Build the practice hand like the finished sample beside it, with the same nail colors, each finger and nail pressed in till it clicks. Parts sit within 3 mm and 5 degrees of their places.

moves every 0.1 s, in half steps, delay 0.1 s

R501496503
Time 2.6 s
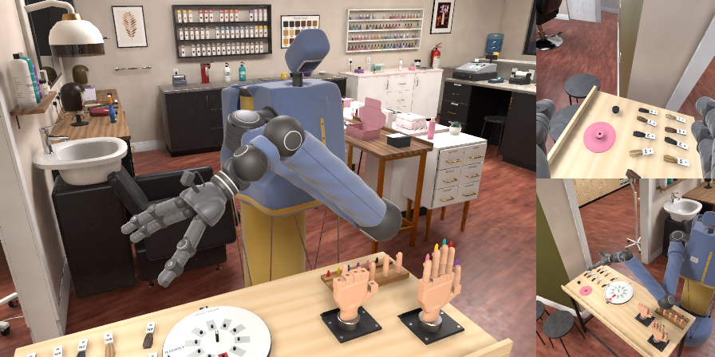C521 R440601414427549452442495582152t500408677i515590678m485590678e574628497

B495500500
B482500500
B468500500
B463500500
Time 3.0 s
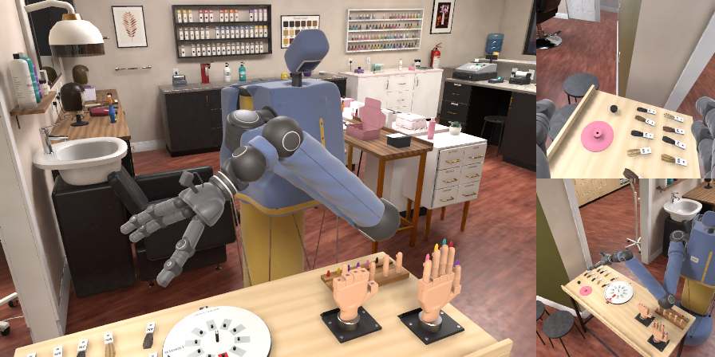C521 R439601417427549452442494582152t500408677i515590678m485590678e572628499

B469500500
B483500500
hold
hold
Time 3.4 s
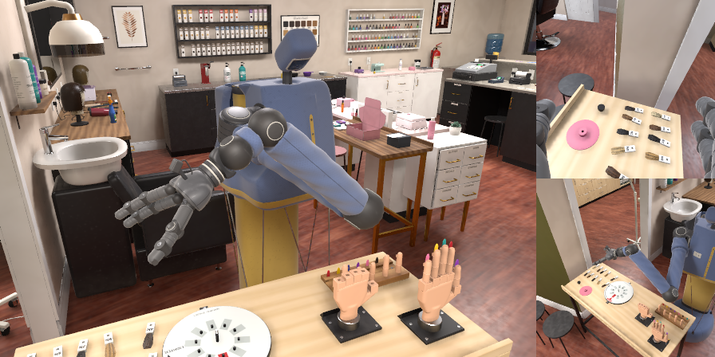C521 R432600428428549452442495581152t500408677i515590678m485590678e566628510

hold
hold
hold
hold
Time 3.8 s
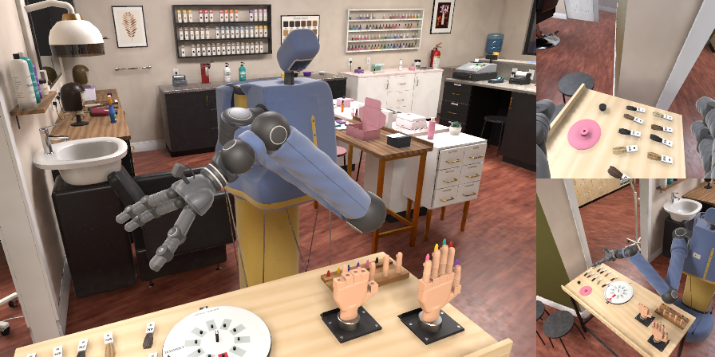C521 R433601427427549452442494581152t500408677i515590678m485590678e566628509

hold
hold
R510474499505506507500t500507500i500493500m500493500
R520446497511512513500t500512500i500488500m500488500
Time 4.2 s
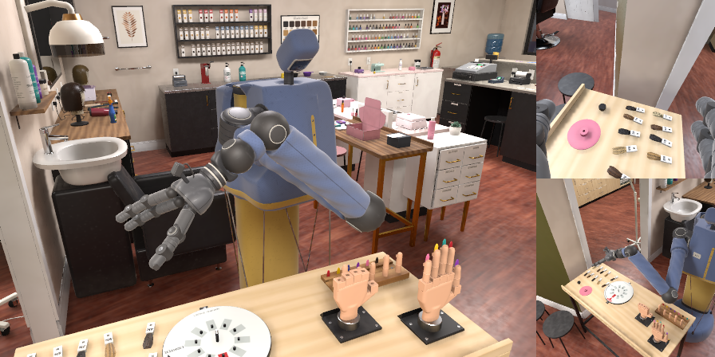C521 R433601427427549452442494581152t500408677i515590678m485590678e566628509

R532420495515518519500t500511500i500489500m500489500
R538404498514522524500t500509499i500490499m500490499
R543394500515526526500t500507499i500489499m500489499
R543390505513526527500t500506500i500489500m500489500
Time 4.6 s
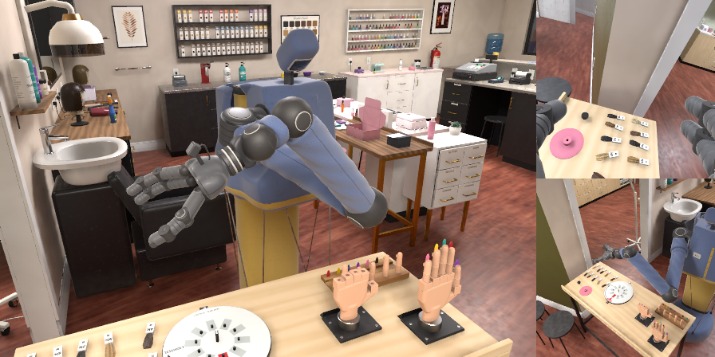C521 R439584426415542468456478587131t500422677i515576678m485576678e567624509

R544390510510524528500t500506500i500488500m500488500
R546390516507524529500t500507500i500487500m500487500
R549392519507524529500t500508500i500488500m500488500
R549394519505524528500t500508500i500488500m500488500
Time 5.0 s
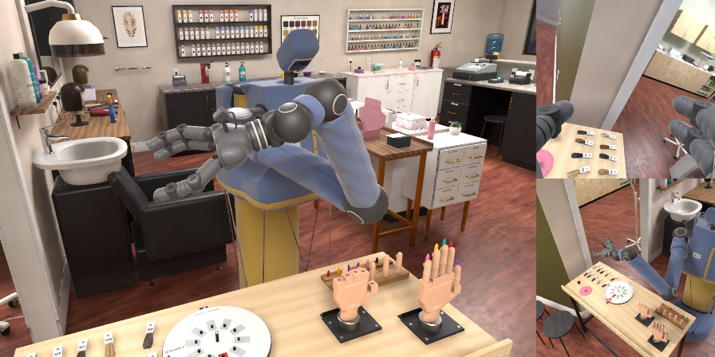C521 R447563428405528485475466591111t500429677i515563678m485563678e566619507

R549396522503524529500t500508500i500488500m500488500
R551398528500522530500t500509500i500488500m500488500
R552400530498522529500t500509500i500488500m500488500
R554400531498524529500t500510500i500488500m500488500
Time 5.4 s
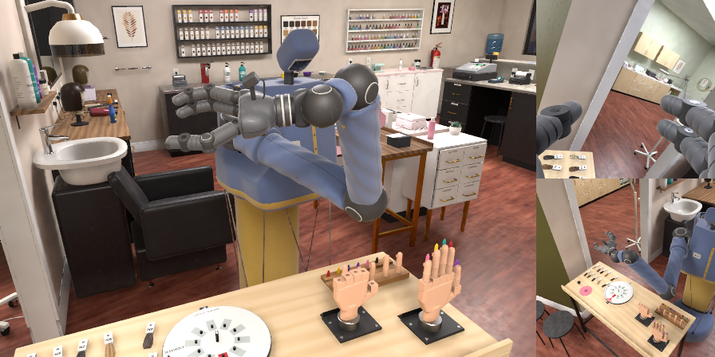C521 R459539433400506503501461592085t500440677i515547678m485547678e565616504

R555402532496526529500t500510500i500488500m500488500
R556406535495526531500t500511500i500488500m500488500e487490486
R557408538494524533500t500512500i500495500m500495500e494494490
R557410538492524532500t500512500i500495500m500495500
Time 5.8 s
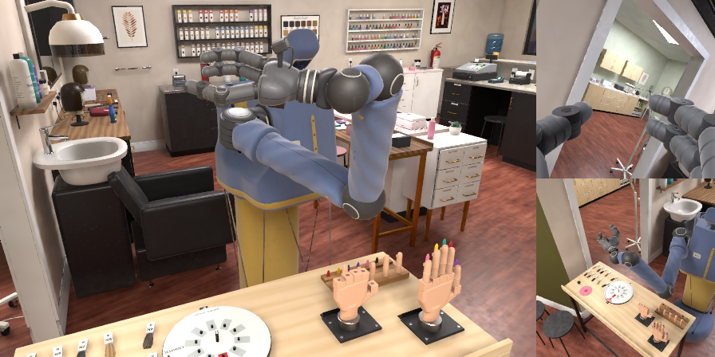C521 R471519440403486521525466591059t500452677i515533678m485533678e562613501

R556416539490526531500t500512500i500497500m500497500
R553422537489526533500t500512500
R549432536488524535500t500504499i500495499m500495499
R545438535488524535500t500503500i500499500m500499500
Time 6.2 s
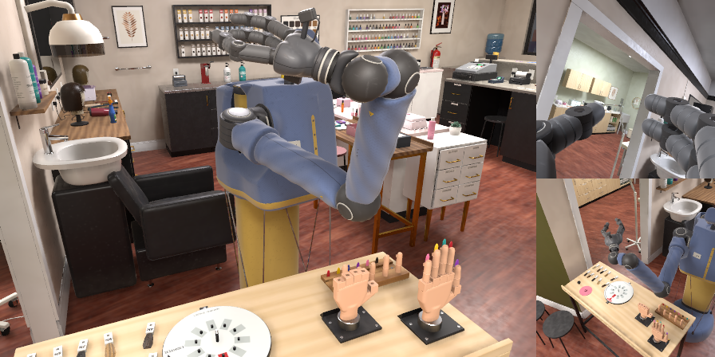C521 R483502448414468539546480586041t500466677i515530678m485530678e558613497

R541444533488524535500t500504499i500497499m500497499
R537450533486524534500t500512497i500493498m500493498
R533458531485522535500t500502500i500499500m500499500
R531464531487520536500i500502501m500502501
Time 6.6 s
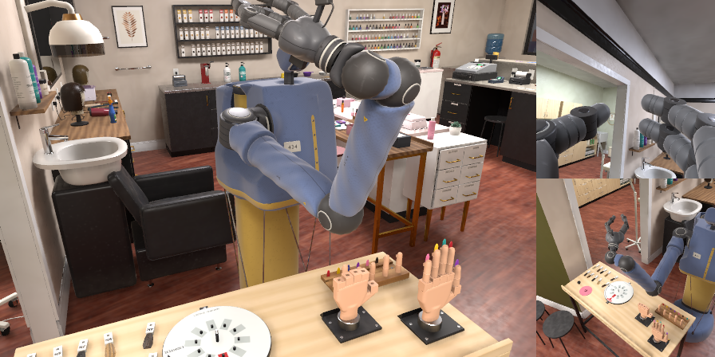C521 R493491454430454555562501578029t500473675i515525677m485525677e545617488

R529472527487518536500
R525478525487518536500i500503501m500503501
R528482524488516539500
R528486524490514540500
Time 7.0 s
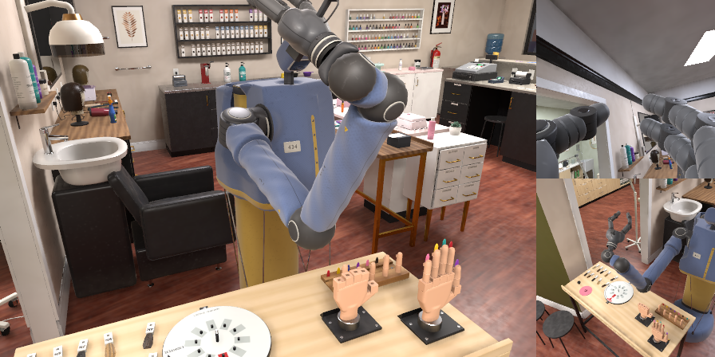C521 R499486459451445568568524569036t500470676i515528678m485528678e525623479

R529490522492514541500
R531494523492512541500
R532500520493512542500
R535502519496512541500
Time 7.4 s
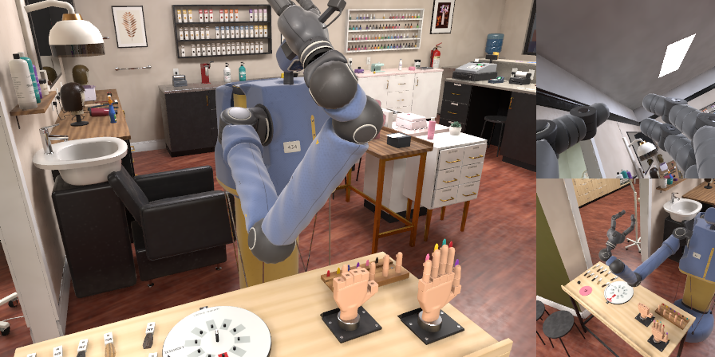C521 R507485463473439574563547562036t500470676i515528678m485528678e499628472

R536508517498510542500
R539512516498510542500
R543514517498510542500
R544518515498510542500
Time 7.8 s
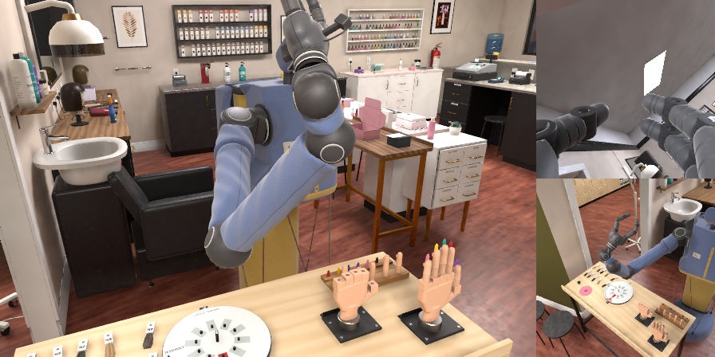C521 R515487465496436577551565557036t500470676i515528678m485528678e472628469

R543524514500510543500
R543526514500512543500
R540528515498512542500
R540532515498512542500
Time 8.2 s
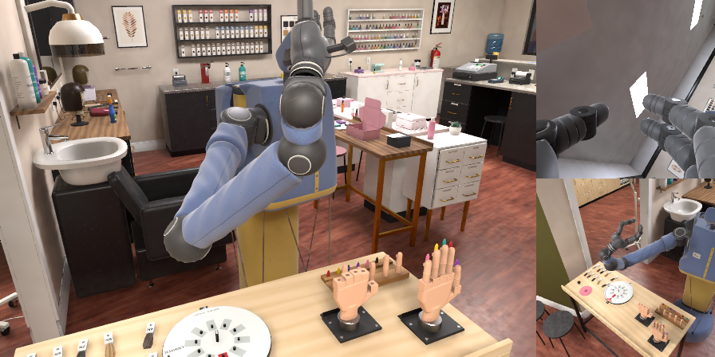C521 R525493467519439577533578554036t500470676i515528678m485528678e447624469

R537534515498512542500e383448519
R533536515496512541500
R528536515496512541500
R525538516495512543500
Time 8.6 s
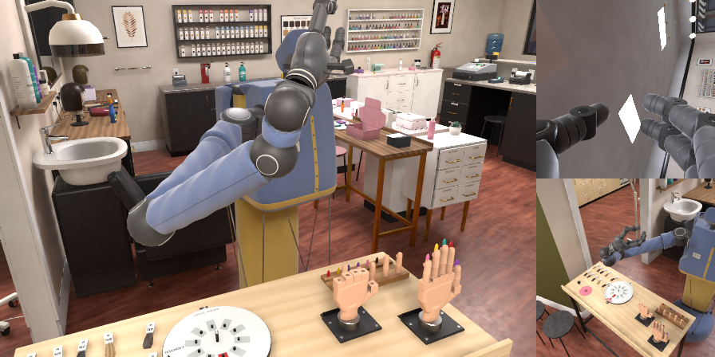C521 R532502469541449576513585550036t500470676i515529678m485528678e425614472

R520538518495510543500
R515538519495510543500
R513540518496508541500
R510540519498508542500
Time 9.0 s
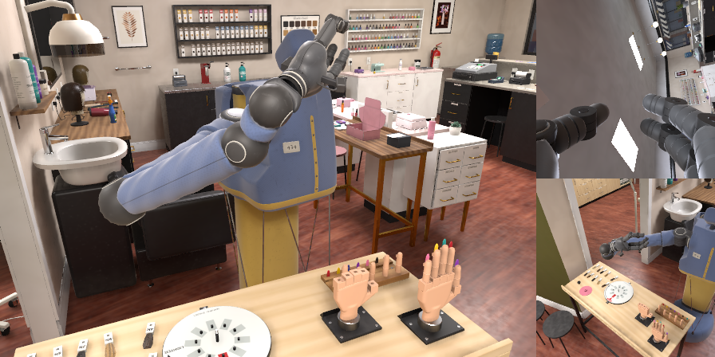C521 R537511471558465574491587548036t500470676i515529678m485529678e407601478

R510542519500508543500
R508540523502508542500
R513542523507508542500
R517546523509506541500
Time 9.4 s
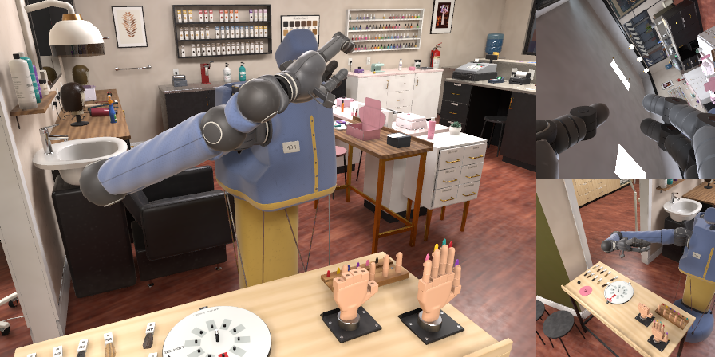C521 R539521475568482571468580551036t500470676i515529678m485529678e395591484

R523548521510506540500
R527552521512508541500
R532556522513508539500
R534560521514508537500e485476510
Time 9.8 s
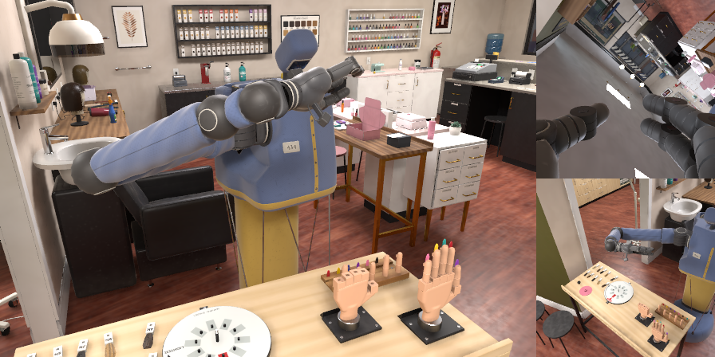C521 R543532478574496567450563559036t500470676i515529678m485529678e389585488

R539566521516510538500
R541568520517512536500
R541574520517512536500
R541578520515512535500
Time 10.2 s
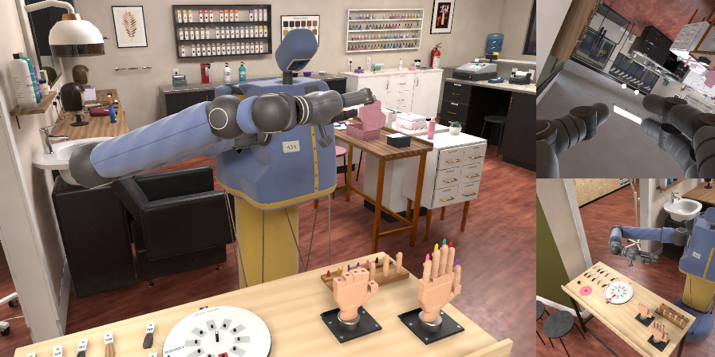C521 R552547481578507562441540570036t500470676i515529678m485529678e388581489

R540584522514514537500
R540588524514514537500
R537592524514514537500e507492495
R535594523512516536500
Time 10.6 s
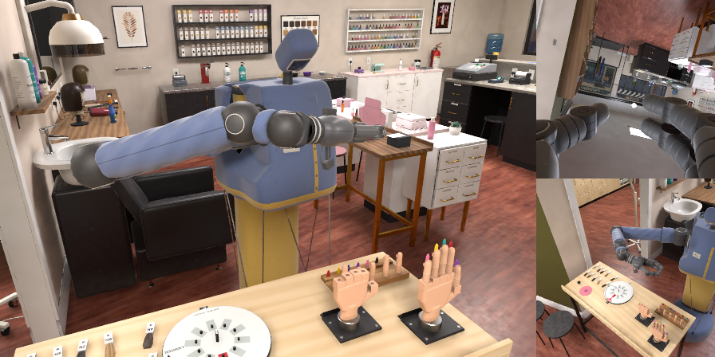C521 R560566485580521556440516579036t500470676i515529678m485529678e389580488

R531598526512516536500
R526600528510516537500
R522604528507516538500
R519606528507518538500e515492490
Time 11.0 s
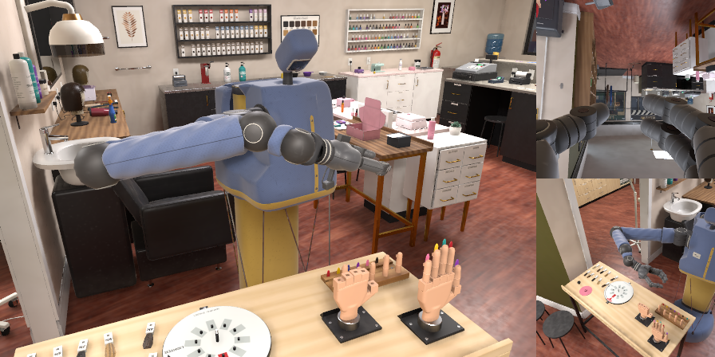C521 R566588489579536550449494586036t500470676i515529678m485529678e392580486

R513608530505518537500
R506608531505518537500
R499608531502518538500
R493608530501518537500e522494489
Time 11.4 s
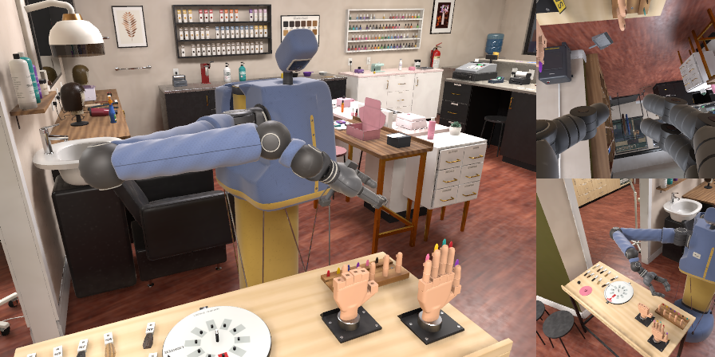C521 R568612495573554543464478590036t500470676i515529678m485529678e396580483

R486606531496518537500
R481604531496516537500
R478598529495516534500
R475590525495514531500
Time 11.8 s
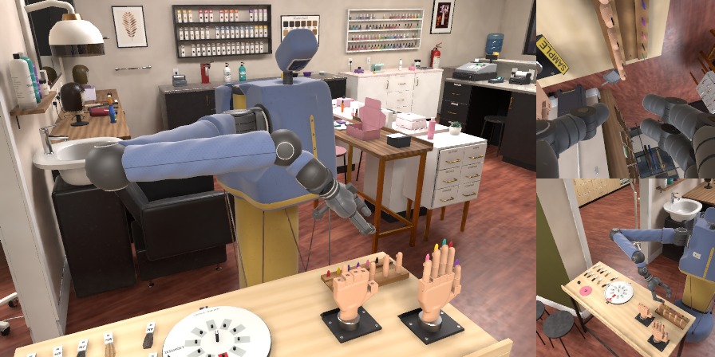C521 R565635500562571534481471594036t500470676i515529678m485529678e402579480

R474570518493512526500e521494491
R481550515492508519500
R488524509494504511500
hold
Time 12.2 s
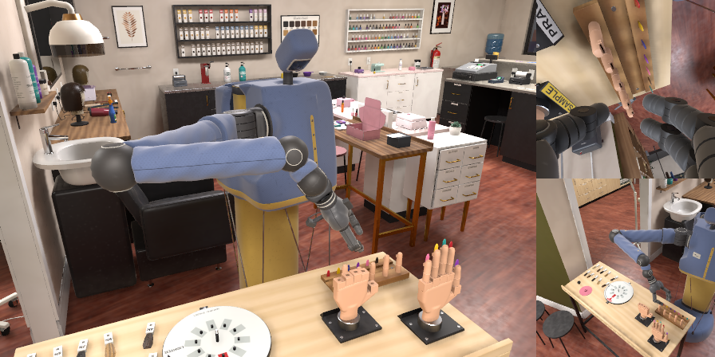C521 R560648503553581527493473596036t500470676i515529678m485529678e406579478

R501498503
hold
hold
hold
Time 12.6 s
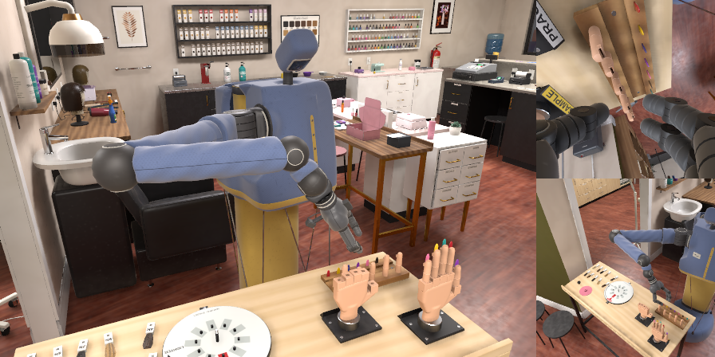C521 R560650503552582526494474596036t500470676i515529678m485529678e407579478

R500496504
R502494505
hold
hold
hold
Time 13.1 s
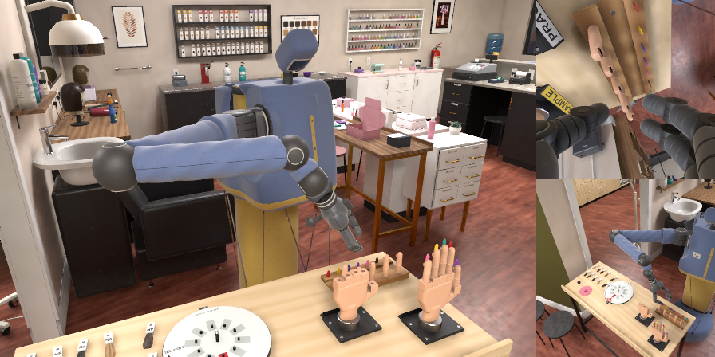C521 R560649504552582526494474596036t500470676i515529678m485529678e407578478

R508520502500502504500
R516546500498504508500
R524570497497506510500
R523580494494506511500e545522479
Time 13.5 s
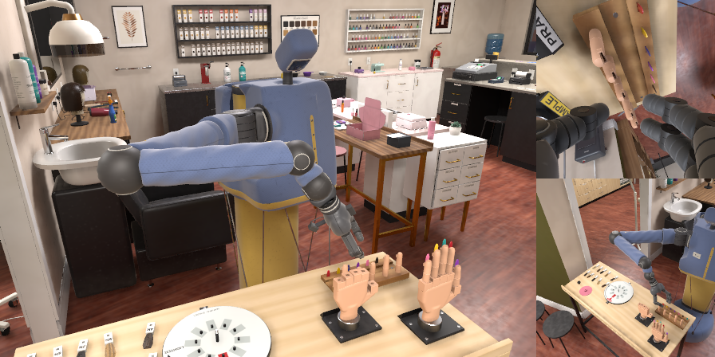C521 R562656503549584524496474597036t500470676i515529678m485529678e411580476

R517578498e534522487
R508568502498502504500e514530494
R500560504e501534498
R499548502
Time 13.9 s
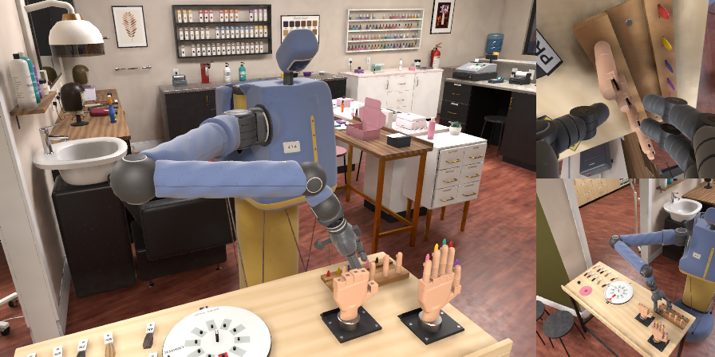C521 R564673502546586522500476597036t500470676i515529678m485529678e419585472

R502524501
R500514504
hold
hold
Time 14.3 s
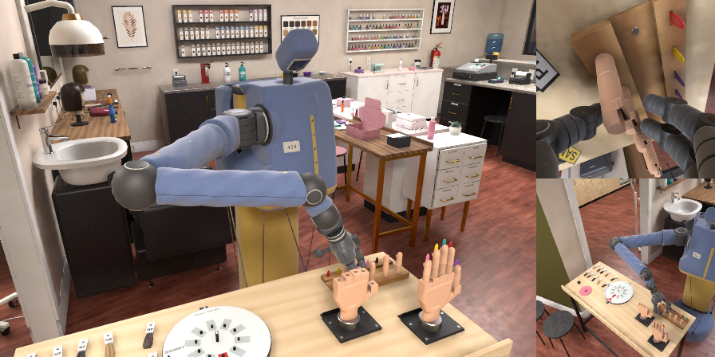C521 R564678502546586522500476597036t500470676i515529678m485529678e419589472

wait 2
Rt500509501i500494502
hold
Rt500510501i500493501
Rt500508500i500490499
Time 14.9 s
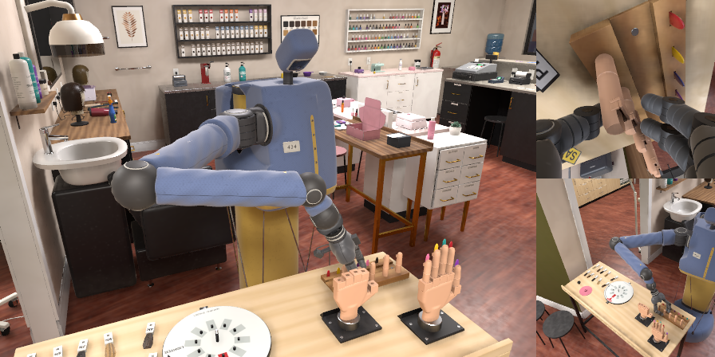C521 R564678502546586522500476597029t500476677i515525680m485529678e419589472

Rt500506499i500490498
Ri500491498
Ri500493498
Rt500504499i500490498
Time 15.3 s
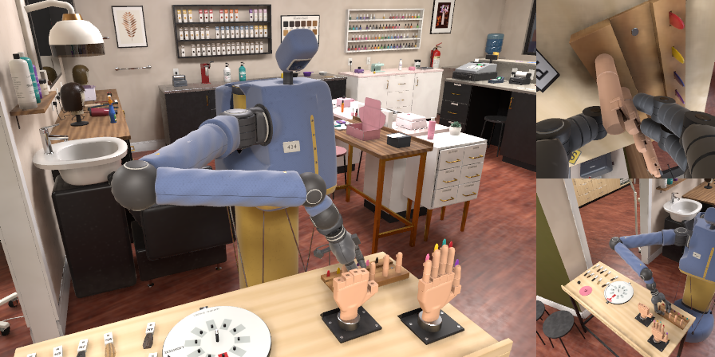C521 R564678502546586522500476597018t500482677i515517679m485529678e419589472

Rt500505498i500489497
Rt500507498i500489497
Rt500509497i500488496
Rt500511496i500487495
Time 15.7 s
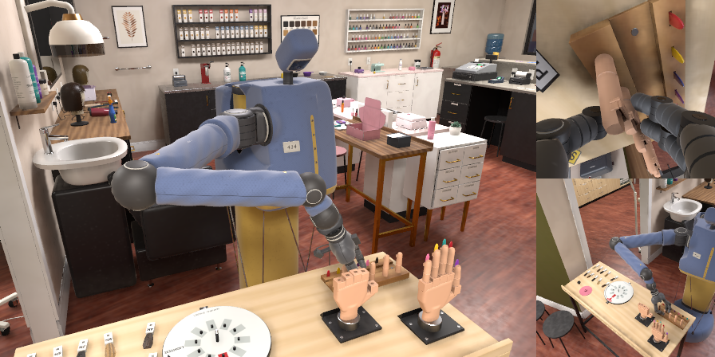C521 R564678502546586522500476597017t500482677i515515679m485529678e419589472

R502494501t500512496
R502482501
R502462501
R500434500
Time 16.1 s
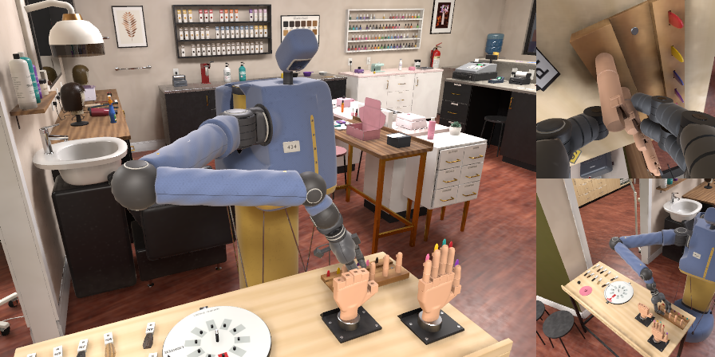C521 R564677502546586522500476597016t500483677i515515679m485529678e419588472

R499412493497502501500
R497404476497504501500t500500499i500495498e488448509
R497406455499506502500i500493496
R499416431501508503500t500501498i500492496
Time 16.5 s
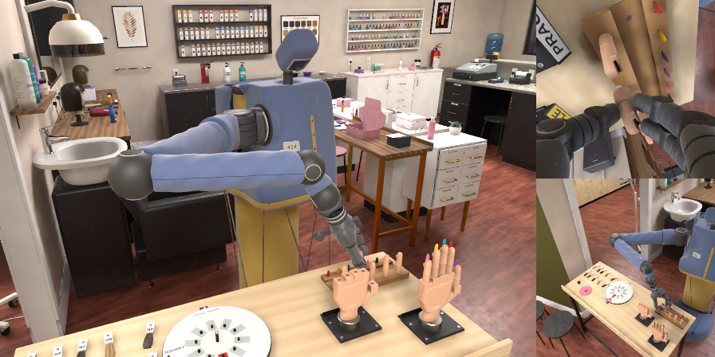C521 R564661499546587520501477597016t500483677i515515679m485529678e417580473

R503426415499508502500t500504497i500490495
R508438405499508502500t500508497i500490496
R511450404499508502500t500511497i500489497e510476499
R510474423499506502500
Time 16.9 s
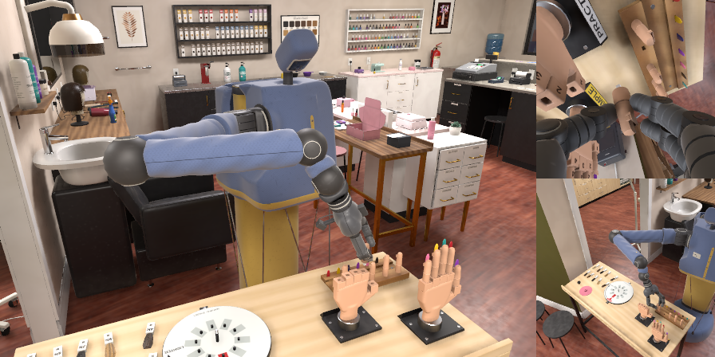C521 R564645482546587517507477597017t500481676i515513677m485529678e416573474

R506498447497506501500
R504524472497504501500t500502500i500497499
R502536492t500503500i500495498
R502528501i500493497
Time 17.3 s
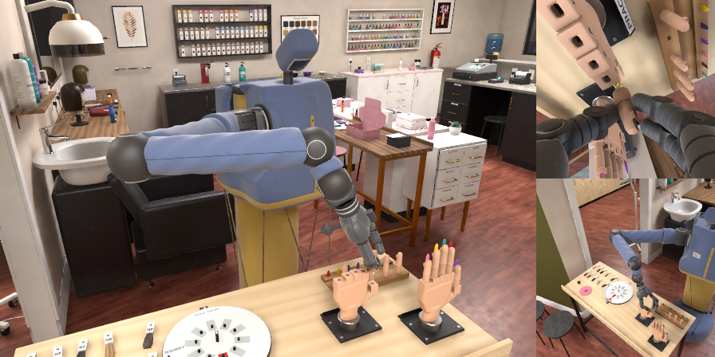C521 R565644469546587516511477597016t500483677i515515679m485529678e419572473

Rt500506498i500490496
Rt500508497i500489495
Rt500509496i500487495
R500498504
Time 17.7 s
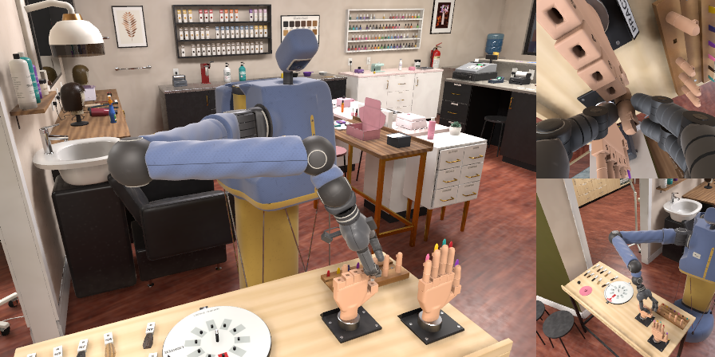C521 R565648469546587515511477597017t500482678i515515679m485529678e419574473

R501500503498502499500
R501502503499504497500
R501502503501506498500
R500502504501506498500
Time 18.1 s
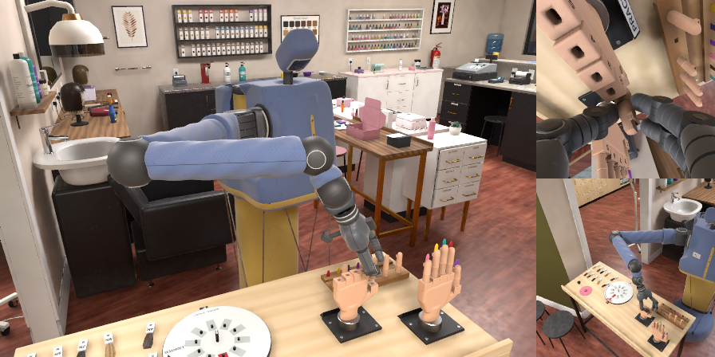C521 R565649469547587514512478597016t500483677i515515679m485529678e418574473

R500502504
R501504503
R501506503500498500500
R501510503500496500500
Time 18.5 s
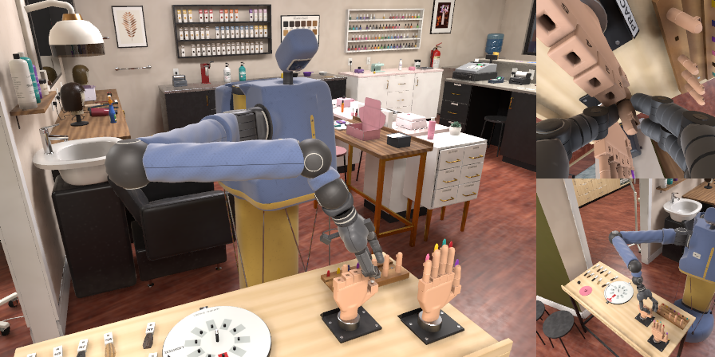C521 R565650469548587513515477596016t500483677i515515679m485529678e417575473

R501512503500492500500
R501510503500490500500
R501504503
R501500503
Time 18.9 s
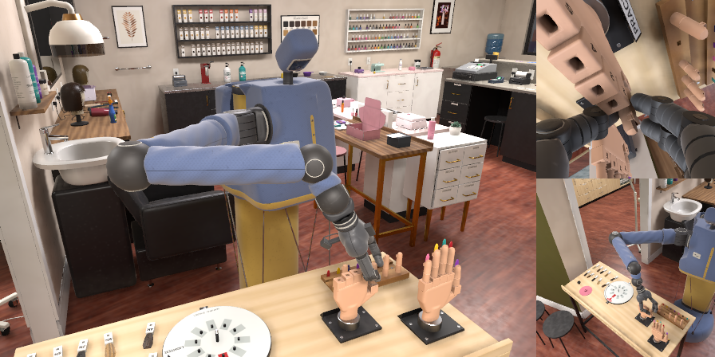C521 R565652469547587515510477597016t500483677i515515678m485529678e418577473

Rt500502499i500496499
Rt500503499i500495499
hold
Rt500502499i500498499
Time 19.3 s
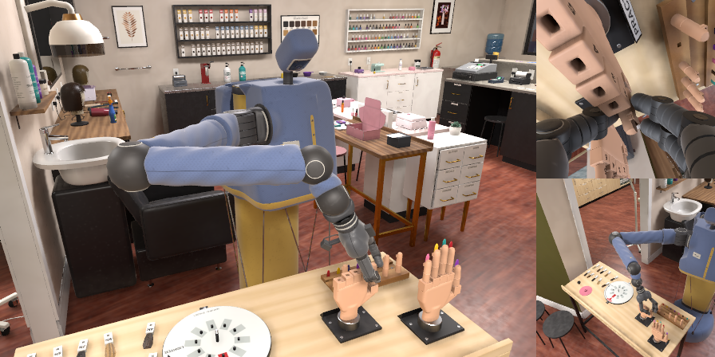C521 R565653469547587516509477597017t500482677i515515679m485529678e418577473

Rt500500499i500500499m500501500
Rt500498500i500502499m500503500
Rt500497500i500503500m500504500
Rt500496500i500504500m500504500
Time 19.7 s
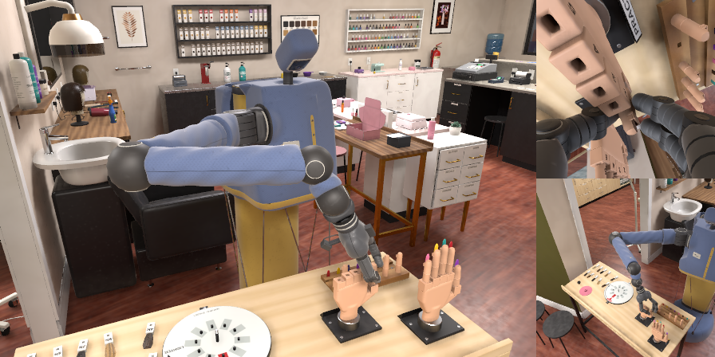C521 R565653469547587516509477597019t500481677i515516679m485529678e418577473

Rm500501500
Rt500495500i500506500m500498500
Rt500497500m500495500
Rm500493500
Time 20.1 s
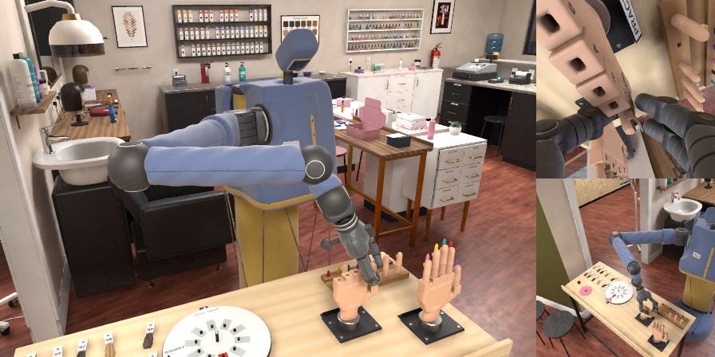C521 R565653469547587516509477597027t500477677i515520679m485532678e418577473

R501494503m500493500
R501474503e496486503
R501452503
R502442496
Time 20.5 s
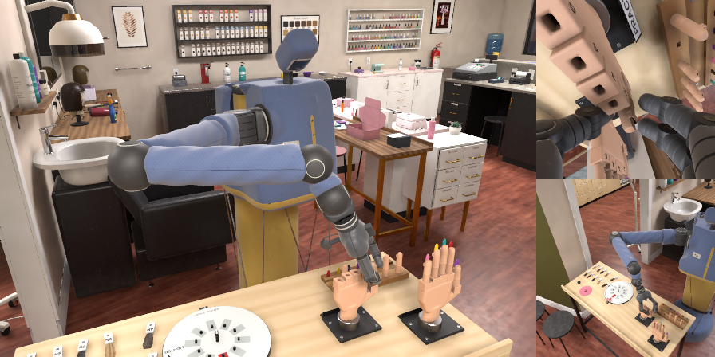C521 R565651469547587516509477597027t500475677i515524679m485525678e418575473

R504446488
R507464474
R509484466
R506494476
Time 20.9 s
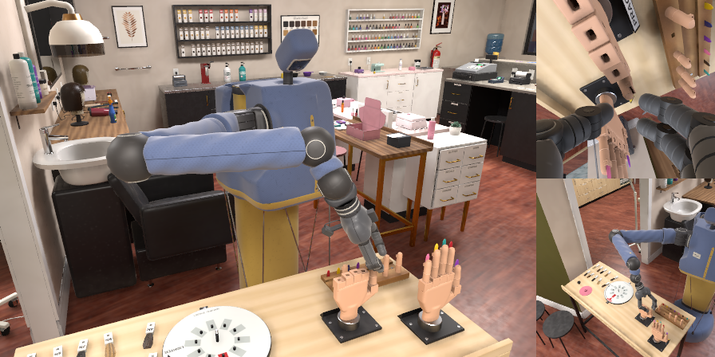C521 R566641466547587516509477597026t500475677i515524679m485524678e419571473

hold
hold
hold
R501502503
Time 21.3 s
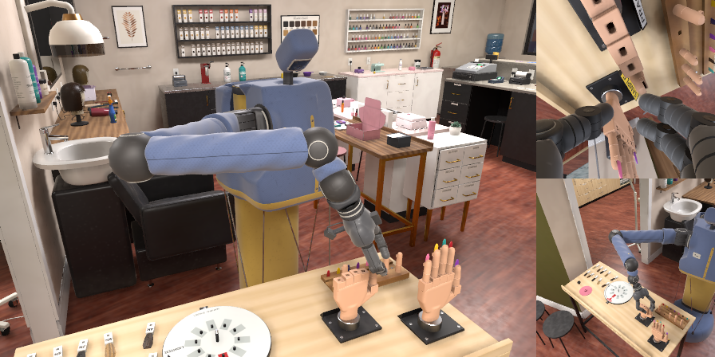C521 R566641462547587516509477597026t500475677i515524679m485524678e420571473

R502508501
R502514501
R501516503
R500522504i500499500
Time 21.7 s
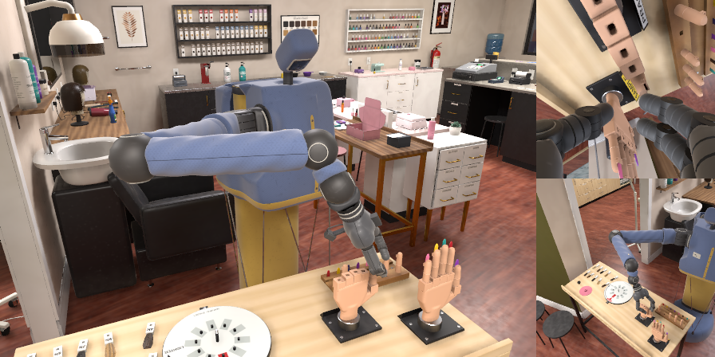C521 R567642462547587516509477597027t500475677i515525678m485524678e420572473

R501530503i500498500e496510500
R501534503
R500540504
R500540504i500497503
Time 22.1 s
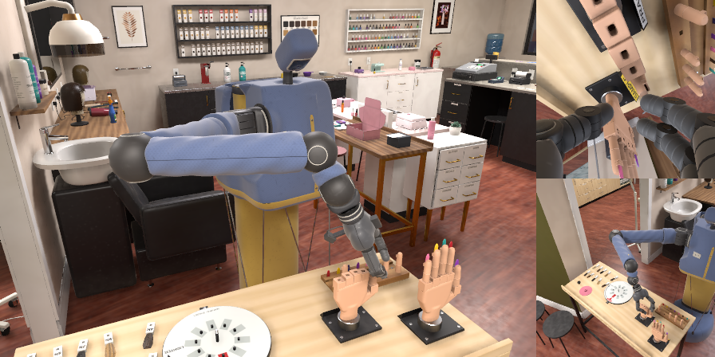C521 R567643462548586517509476597027t500475677i515525676m485524678e420572473

R498536504
R498518504i500496505
R497500505
R499490506i500495504
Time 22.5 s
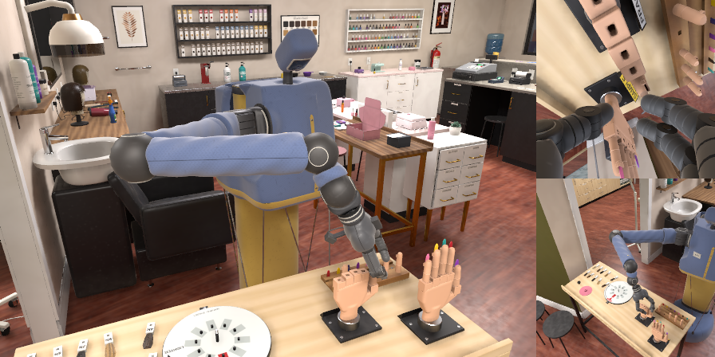C521 R567643462547586519509474596027t500475677i515526676m485524678e421572472

R501486507
R502486508
Ri500499499
R500494504i500502498
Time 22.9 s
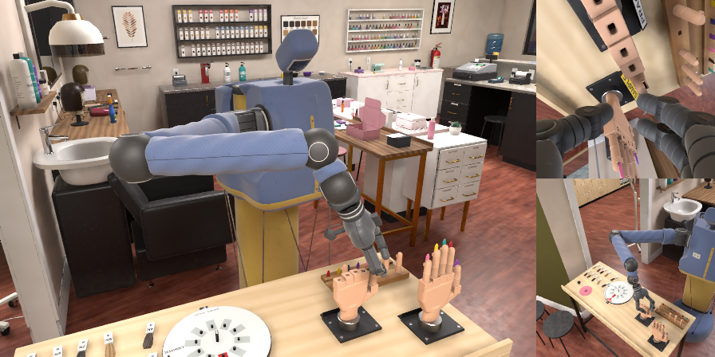C521 R566641462547587517509476597025t500475677i515521680m485524678e420571473

hold
hold
hold
R502476505t500506500i500494500m500495500
